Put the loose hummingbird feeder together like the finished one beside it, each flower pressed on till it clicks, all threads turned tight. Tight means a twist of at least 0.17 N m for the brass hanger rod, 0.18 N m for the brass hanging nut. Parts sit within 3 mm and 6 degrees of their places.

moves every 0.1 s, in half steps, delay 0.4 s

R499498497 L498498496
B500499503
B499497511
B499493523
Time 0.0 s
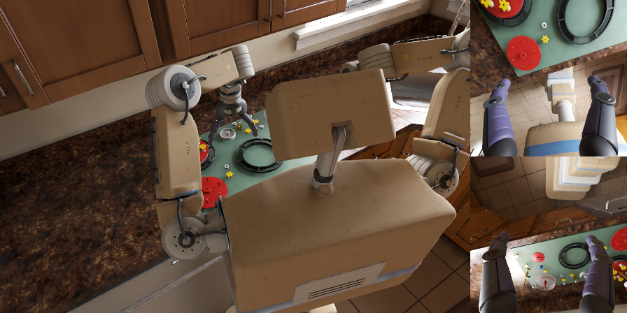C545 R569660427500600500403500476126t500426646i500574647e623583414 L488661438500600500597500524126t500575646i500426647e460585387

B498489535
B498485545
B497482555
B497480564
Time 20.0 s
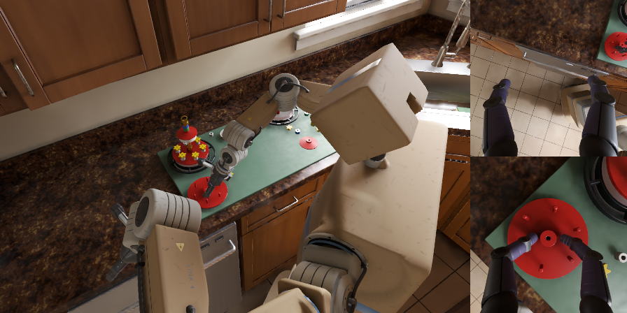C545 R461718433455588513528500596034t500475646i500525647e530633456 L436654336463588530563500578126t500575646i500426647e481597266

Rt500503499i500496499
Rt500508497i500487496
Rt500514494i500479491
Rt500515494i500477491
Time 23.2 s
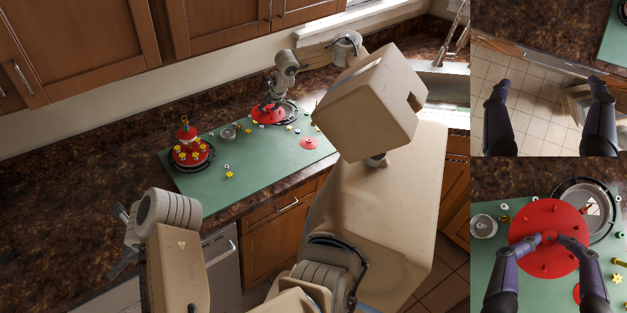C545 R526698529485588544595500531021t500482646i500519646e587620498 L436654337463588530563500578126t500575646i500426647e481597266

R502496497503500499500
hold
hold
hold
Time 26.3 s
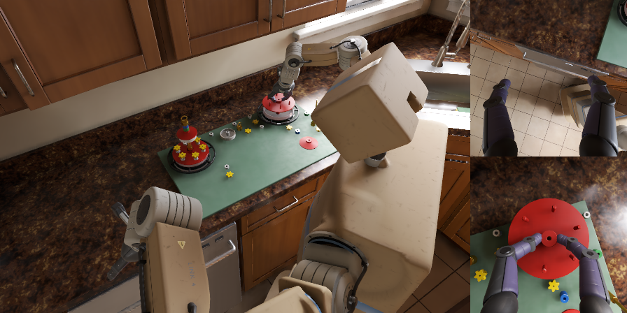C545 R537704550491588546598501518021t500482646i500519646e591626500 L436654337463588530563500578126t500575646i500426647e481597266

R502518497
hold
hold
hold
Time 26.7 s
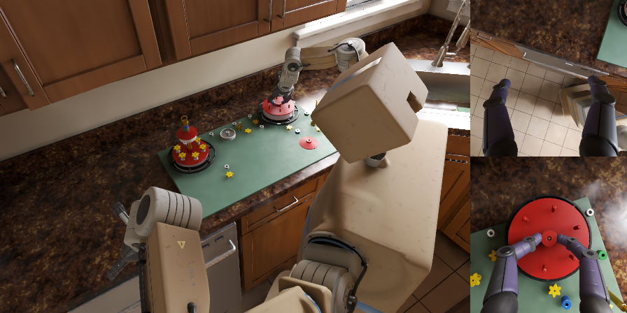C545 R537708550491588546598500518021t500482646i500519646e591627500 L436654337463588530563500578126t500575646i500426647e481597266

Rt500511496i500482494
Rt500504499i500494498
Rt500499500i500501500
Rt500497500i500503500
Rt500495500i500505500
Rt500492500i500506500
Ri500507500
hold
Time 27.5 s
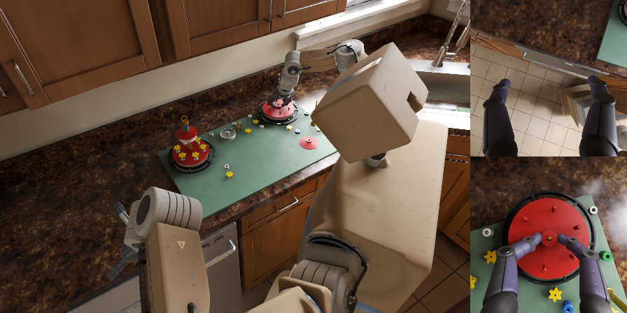C545 R537711549491588546598501518024t500480646i500521647e591628500 L436654337463588530563500578126t500575646i500426647e481597266

Rt500499500i500504500
Rt500501500
Rt500503499i500497499
Rt500507498i500489498
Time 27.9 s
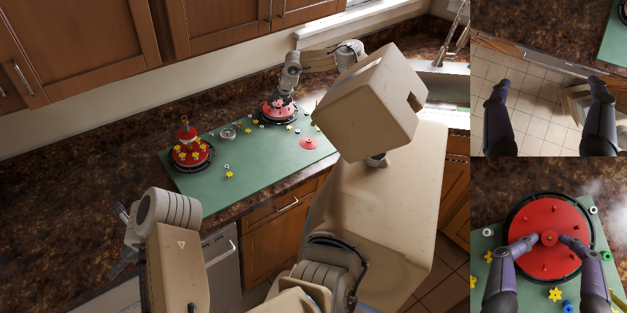C545 R537711549491588546598501518038t500473646i500527647e590628500 L436654337463588530563500578126t500575646i500426647e481597266

Rt500512497i500481495
R499492497t500498501i500500501
R497472494500502500500i500506502
R489452487500506500500t500493502i500508502
R469458461500512500500i500504501
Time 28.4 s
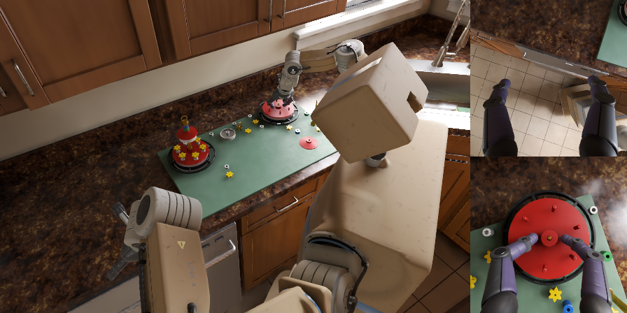C545 R537711550491588546598501518035t500475645i500526646e590628500 L436654337463588530563500578126t500575646i500426647e481597266

R447478437501520498500t500499500
R432500421501524498500
R432514421498524499500e394498471
R436528423498524499500e397504463
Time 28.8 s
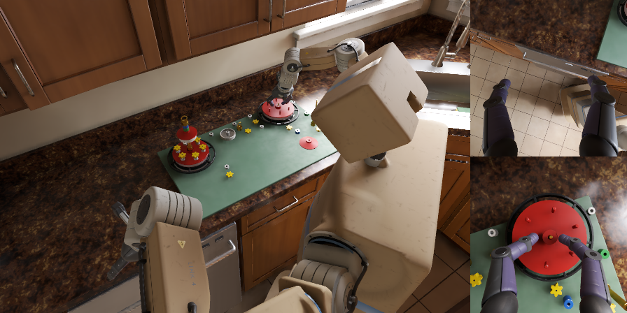C545 R536705548492588546599501515037t500473646i500526647e588625499 L436654337463588530563500578126t500575646i500426647e481597266

R447536432500524500500e405516461
R464542454500516500500e430524469
R484540477500508500500e462528482
R499524495e483518493
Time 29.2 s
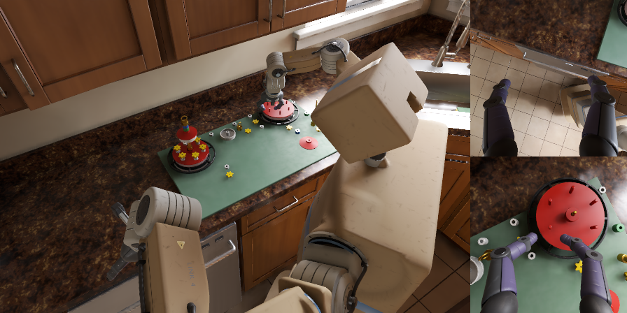C545 R523706533500588547600500499038t500473646i500527647e569625494 L436654337463588530563500578126t500575646i500426647e481597266

R503508499
hold
hold
R504510498t500505500i500494500
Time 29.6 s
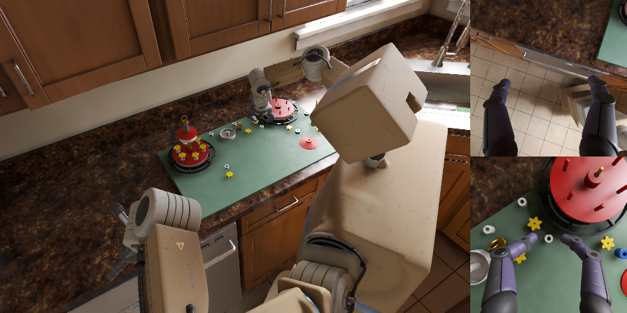C545 R516714525505588547599500490038t500473646i500527647e560628490 L436654337463588530563500578126t500575646i500426647e481597266

R505522499
R505526499t500502499i500498499
R504522500t500506498i500492497
R503512499t500502500i500499500
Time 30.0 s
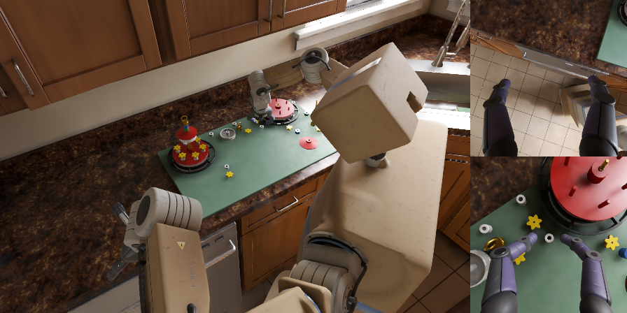C545 R516715525505588547599500490038t500473646i500527647e559630490 L436654337463588530563500578126t500575646i500426647e481597266

hold
Rt500499501
hold
Rt500504500i500495500
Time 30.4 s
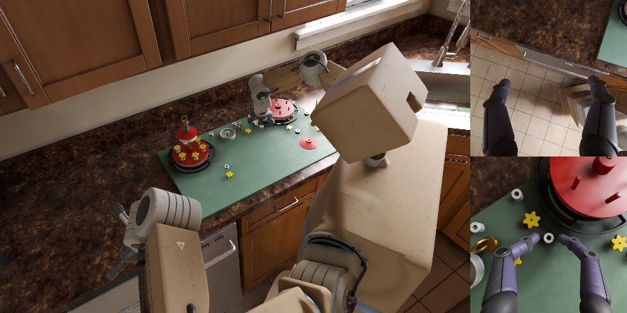C545 R516720525505588547599500489028t500477645i500522646e559632490 L436654337463588530563500578126t500575646i500426647e481597266

hold
hold
Rt500505500i500495500
Rt500505500i500495500
Rt500505500i500495500
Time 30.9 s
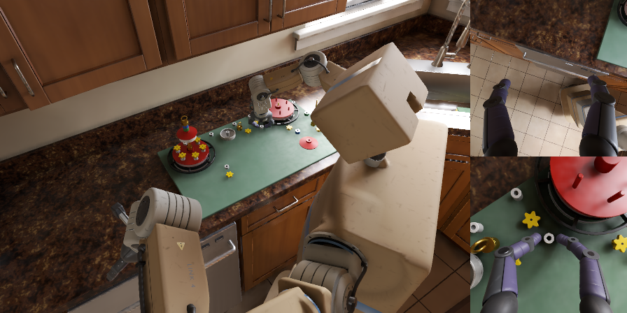C545 R516721525505588547599500489023t500480646i500520647e559632490 L436654337463588530563500578126t500575646i500426647e481597266

Rt500506499i500495500
Rt500504498i500497498
Rt500508497i500492497
Rt500510496i500488494
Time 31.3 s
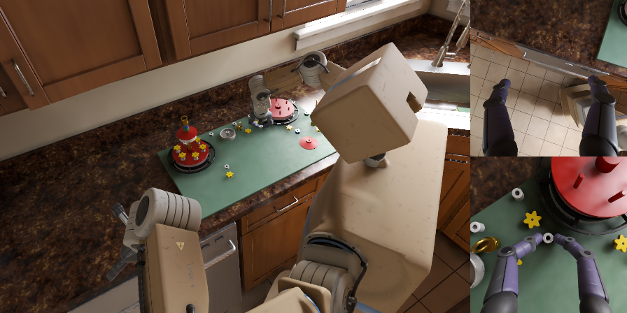C545 R516721525504588547599500490016t500482647i500515647e559632490 L436654337463588530563500578126t500575646i500426647e481597266

Rt500511496i500488495
Ri500488495
hold
hold
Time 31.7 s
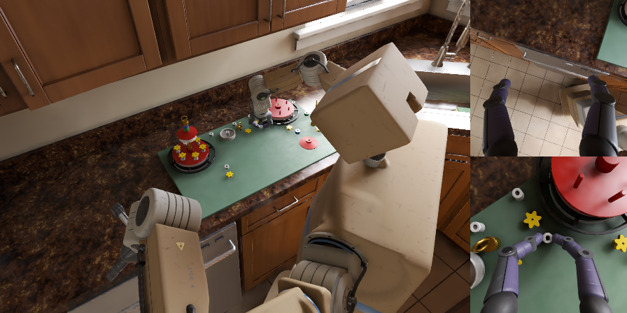C545 R516721525504588547599501490013t500483647i500513646e559632490 L436654337463588530563500578126t500575646i500426647e481597266

R507474504
R510448510
R517430535500494500500t500509497i500490496
R525432561500488500500t500506498i500494498
R531438583500486500500t500505498i500495498
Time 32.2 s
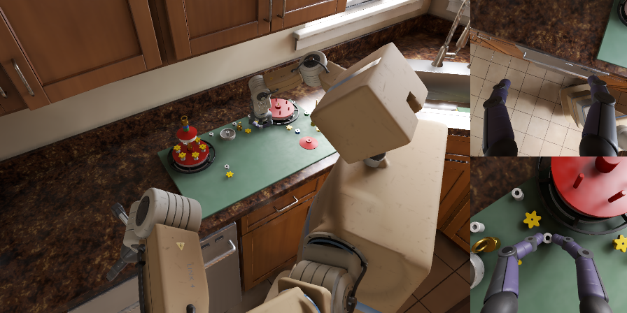C545 R516721525505588547599500490012t500484646i500512646e559632490 L436654337463588530563500578126t500575646i500426647e481597266

R534446589500486500500
R535456592500486500500
R532468584500486500500t500504499i500493498
R523490564502488501500
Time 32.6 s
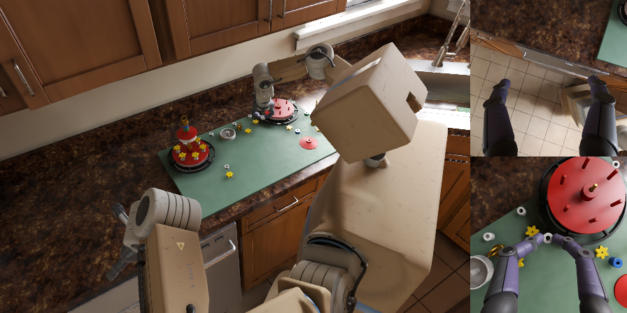C545 R519709532503588547600500494012t500484646i500513646e565626492 L436654337463588530563500578126t500575646i500426647e481597266

R516514537
R509516517t500505498
hold
R502498497
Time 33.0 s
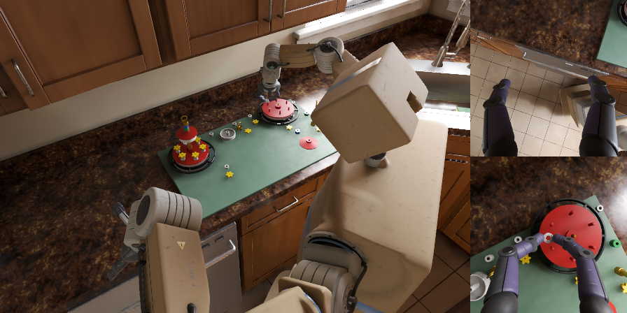C545 R525700552498589546600500505013t500484646i500514647e572623495 L436654337463588530563500578126t500575646i500426647e481597266

hold
hold
hold
R499508497500498500500
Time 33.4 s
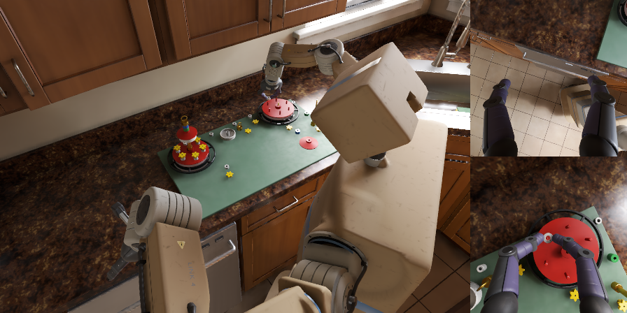C545 R526703556497588547600500506013t500484646i500513647e573625496 L436654337463588530563500578126t500575646i500426647e481597266

R498516496
R498522496
R500522496
R502524497
R502522497
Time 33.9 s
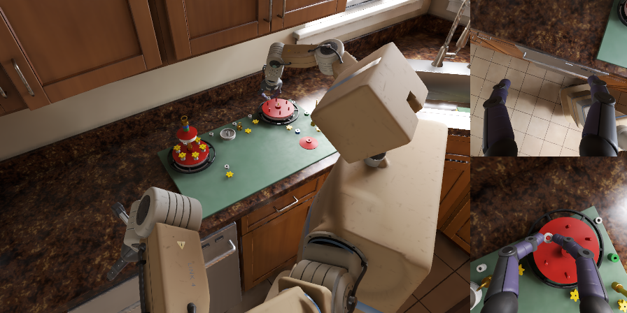C545 R526704555497588547600500507013t500484646i500514647e572626496 L436654337463588530563500578126t500575646i500426647e481597266

R502512497
hold
hold
Rt500502500i500496499
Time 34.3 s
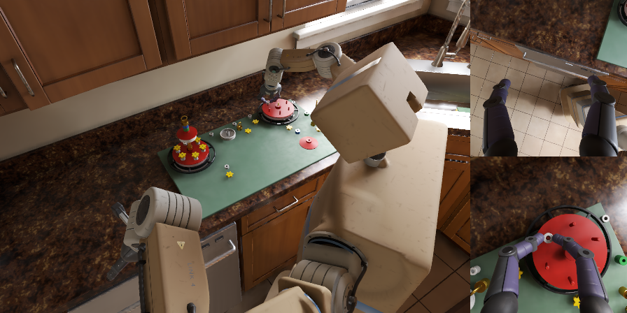C545 R526710555496588547600500507013t500484646i500514647e571629496 L436654337463588530563500578126t500575646i500426647e481597266

Rt500501500i500499500
Rt500498500i500502500
Rt500496500i500504500
Rt500493499i500508499
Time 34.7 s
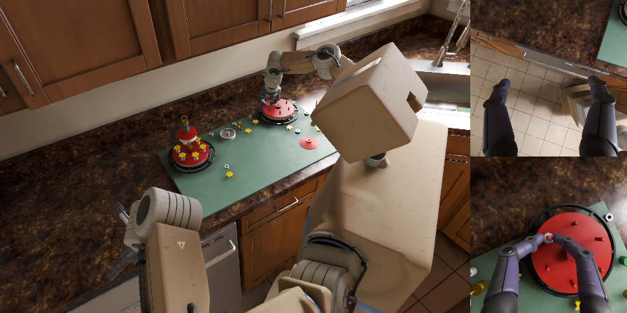C545 R526711555496588547600500507013t500484646i500514647e571629496 L436654337463588530563500578126t500575646i500426647e481597266

Rt500493499
Ri500504500
Rt500500501
Rt500502500
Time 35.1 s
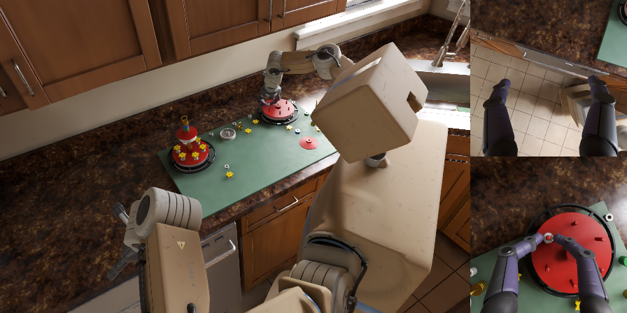C545 R526711555496588547600500507018t500482646i500516647e571629496 L436654337463588530563500578126t500575646i500426647e481597266

hold
Rt500501500
hold
hold
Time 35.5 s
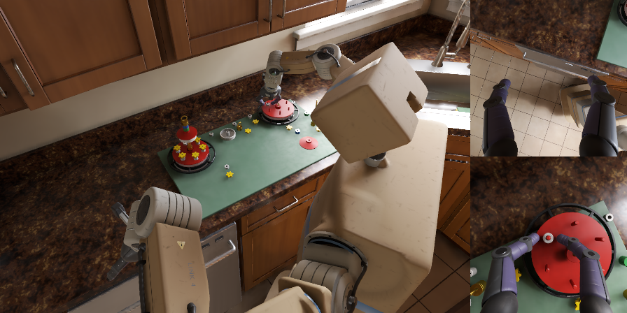C545 R526711555496588547600500507028t500477646i500521647e571629496 L436654337463588530563500578126t500575646i500426647e481597266

R498474496500492500500
R488454493500478500500
R471460483500448500500e533488510
R454482476500418500500e543502513
R443502474500400500500e535512511
R441514475499398502500
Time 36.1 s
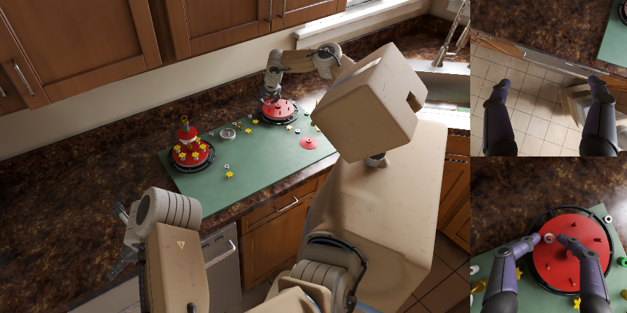C545 R524707555493588546599500514027t500478646i500521647e573627496 L436654337463588530563500578126t500575646i500426647e481597266

R444528477499400502500
R450536478499406502500
R465540484499430502500
R483536490501460503500
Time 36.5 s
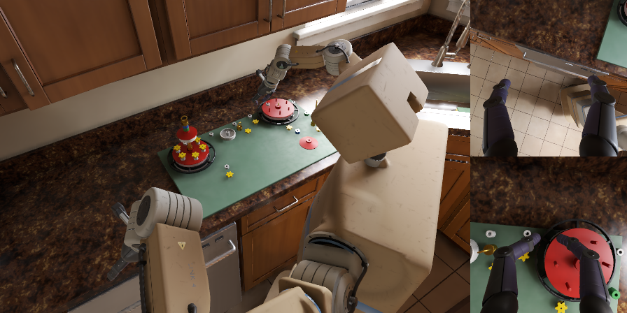C545 R513706550468588534572500569027t500478646i500521647e580628498 L436654337463588530563500578126t500575646i500426647e481597266

R496522495501482503500
R500506496
R502498497500500500500
R502498497
